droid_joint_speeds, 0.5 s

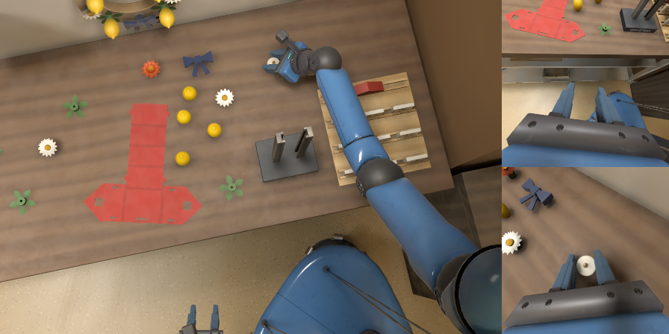R joints 36 31 51 30 -56 126, 642 -514 22, 61 7 -79, 11 -99 0, 34. L joints 3 -15 130 33 -90 129, 405 111 136, 37 -52 -77, -82 -57 0, 40. Torso joints 646. Base. Camera 393 -71 1410, 9 -12 -99, -82 -57 -1

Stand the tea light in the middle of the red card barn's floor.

[0.00, -0.06, 0.35, -0.06, -0.26, 0.13, 0.70, 0.00, 0.00, 0.00, 0.00, 0.00, 0.00, 0.57, 0.000, 0.000, 0.000, 0.000]
